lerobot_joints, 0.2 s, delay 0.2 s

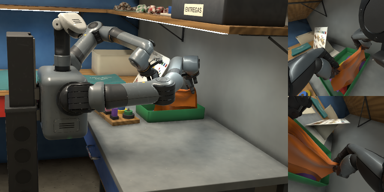R joints 90 32 -65 75 87 -46 -19, 700 121 144, 38 13 -92, 22 95 23, 0, tips 13 39 122, 24 50 125, 6 58 121, -14 43 56. L joints 124 65 -99 114 -102 94 -42, 526 125 158, 39 -8 -92, -44 -89 -11, 0, tips 12 -44 121, 24 -53 126, 6 -61 121, -14 -43 56. Torso joints 459. Base. Camera -148 -1466 549, 34 91 -24, 94 -34 5
{"right_j1.pos": 89.5, "right_j2.pos": 31.7, "right_j3.pos": -64.9, "right_j4.pos": 74.8, "right_j5.pos": 87.4, "right_j6.pos": -45.7, "right_j7.pos": -19.2, "right_grip.pos": 0, "right_thumb_x.pos": 13.3, "right_thumb_y.pos": 39.3, "right_thumb_z.pos": 121.5, "right_index_x.pos": 23.7, "right_index_y.pos": 50.2, "right_index_z.pos": 124.9, "right_middle_x.pos": 5.6, "right_middle_y.pos": 58.0, "right_middle_z.pos": 120.8, "right_ring_x.pos": -13.5, "right_ring_y.pos": 42.6, "right_ring_z.pos": 56.1, "left_j1.pos": 124.5, "left_j2.pos": 65.0, "left_j3.pos": -99.3, "left_j4.pos": 113.9, "left_j5.pos": -101.8, "left_j6.pos": 94.0, "left_j7.pos": -41.8, "left_grip.pos": 0, "left_thumb_x.pos": 12.0, "left_thumb_y.pos": -44.5, "left_thumb_z.pos": 121.3, "left_index_x.pos": 23.9, "left_index_y.pos": -52.6, "left_index_z.pos": 125.6, "left_middle_x.pos": 5.6, "left_middle_y.pos": -61.1, "left_middle_z.pos": 121.0, "left_ring_x.pos": -13.5, "left_ring_y.pos": -42.6, "left_ring_z.pos": 56.2, "t1.pos": 458.7, "forward.pos": 0.0, "left.pos": 0.0, "turn_left.pos": 0.0}

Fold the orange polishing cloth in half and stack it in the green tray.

{"right_j1.pos": 88.8, "right_j2.pos": 33.2, "right_j3.pos": -63.9, "right_j4.pos": 76.3, "right_j5.pos": 87.6, "right_j6.pos": -45.2, "right_j7.pos": -19.2, "right_grip.pos": 0, "right_thumb_x.pos": 20.3, "right_thumb_y.pos": 64.9, "right_thumb_z.pos": 109.8, "right_index_x.pos": 21.7, "right_index_y.pos": 31.2, "right_index_z.pos": 115.9, "right_middle_x.pos": 5.6, "right_middle_y.pos": 54.9, "right_middle_z.pos": 119.6, "right_ring_x.pos": -13.4, "right_ring_y.pos": 42.5, "right_ring_z.pos": 56.2, "left_j1.pos": 125.2, "left_j2.pos": 62.2, "left_j3.pos": -98.2, "left_j4.pos": 111.5, "left_j5.pos": -100.1, "left_j6.pos": 95.7, "left_j7.pos": -41.3, "left_grip.pos": 0, "left_thumb_x.pos": 20.7, "left_thumb_y.pos": -69.9, "left_thumb_z.pos": 108.6, "left_index_x.pos": 22.1, "left_index_y.pos": -30.8, "left_index_z.pos": 115.8, "left_middle_x.pos": 5.6, "left_middle_y.pos": -58.2, "left_middle_z.pos": 119.8, "left_ring_x.pos": -13.4, "left_ring_y.pos": -42.1, "left_ring_z.pos": 56.7, "t1.pos": 458.7, "forward.pos": 0.0, "left.pos": 0.0, "turn_left.pos": 0.0}
